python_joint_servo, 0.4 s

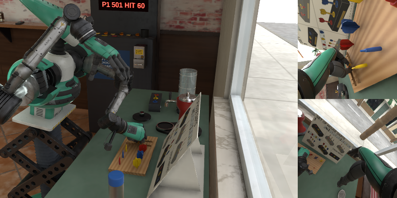R joints 111 79 -49 117 93 -105 36, 403 -327 406, 0 0 -100, 100 0 0, 96, tips 15 -12 123, 21 106 124, 4 106 125, -13 107 122, -28 104 102. L joints 87 -10 -104 80 38 -115 71, 455 -56 29, 2 70 -71, -100 3 1, 0, tips 15 -36 124, 16 -56 126, 7 -43 73, -10 -40 65, -21 -39 59. Torso joints 198. Base. Camera 662 -1153 669, -14 92 -36, 99 16 2
right.servo_j([1.940, 1.381, -0.856, 2.034, 1.615, -1.840, 0.632])
right.gripper.move(0.096)
right.move_thumb(0.015, -0.012, 0.123)
right.move_index(0.021, 0.106, 0.124)
right.move_middle(0.004, 0.106, 0.125)
right.move_ring(-0.013, 0.107, 0.122)
right.move_little(-0.028, 0.104, 0.102)
left.servo_j([1.522, -0.179, -1.813, 1.396, 0.671, -2.008, 1.237])
left.gripper.move(0.000)
left.move_thumb(0.015, -0.036, 0.124)
left.move_index(0.016, -0.056, 0.126)
left.move_middle(0.007, -0.043, 0.073)
left.move_ring(-0.010, -0.040, 0.065)
left.move_little(-0.021, -0.039, 0.059)
torso.move(0.198)
base.move(0.000, 0.000, 0.000)

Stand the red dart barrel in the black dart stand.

right.servo_j([1.942, 1.380, -0.855, 2.033, 1.615, -1.842, 0.632])
left.servo_j([1.581, -0.170, -1.821, 1.431, 0.737, -2.012, 1.266])
left.move_thumb(0.016, -0.044, 0.122)
left.move_index(0.018, -0.048, 0.124)
left.move_middle(0.007, -0.043, 0.068)
left.move_ring(-0.009, -0.040, 0.060)
left.move_little(-0.020, -0.040, 0.056)
